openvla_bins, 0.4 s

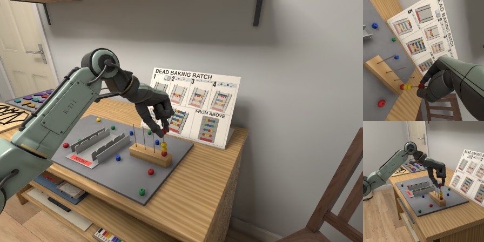R -59 27 609, 41 89 21, 45 -40 80, 5, tips 19 38 149, 21 72 151, 8 54 77, -13 50 68. Base. Camera 1208, 1 -89 -45

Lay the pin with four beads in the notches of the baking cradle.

127 128 128 128 128 128 0 128 128 128 128 128 128 128 128 128 128 128 128 128 128 128
